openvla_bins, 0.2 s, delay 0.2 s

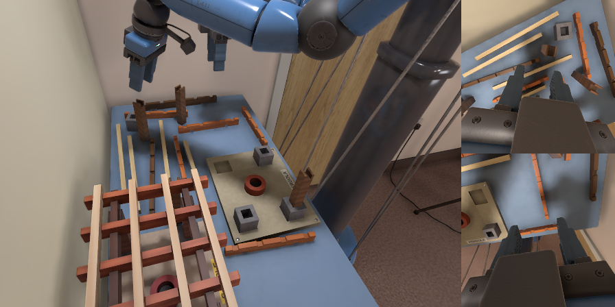R -40 -251 721, -8 74 67, -29 -65 70, 54. L -216 -178 644, -35 63 70, 30 -63 72, 40. Base. Camera 1299, 8 -73 -68

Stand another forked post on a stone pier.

123 124 139 128 128 128 146 127 135 139 127 127 129 108 128 128 128
